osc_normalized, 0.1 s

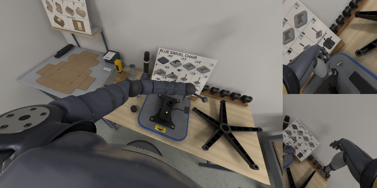R 510 -386 534, 33 12 -94, 88 32 35, 94, tips 15 -8 124, 21 101 125, 4 101 125, -13 102 122, -27 99 105. L 587 -155 113, 0 0 -100, -94 34 0, 8, tips 18 -31 106, 18 -63 108, 6 -43 74, -10 -40 66, -22 -39 59. Base. Head 21 57. Camera 116 25 728, 51 20 -84, 36 -93 0

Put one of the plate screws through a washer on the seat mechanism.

[0.000, 0.000, 0.000, 0.000, 0.000, 0.000, -0.96, 0.000, 0.000, 0.000, 0.000, 0.000, 0.000, 0.000, 0.000, 0.000, 0.000, 0.000, 0.000, 0.000, 0.000, 0.000, -0.006, 0.002, -0.062, -0.002, 0.000, 0.017, 0.85, 0.000, 0.000, 0.000, 0.000, 0.000, 0.000, 0.000, 0.000, 0.000, 0.000, 0.000, 0.000, 0.000, 0.000, 0.000, 0.000, 0.000, 0.000, 0.000, 0.000]
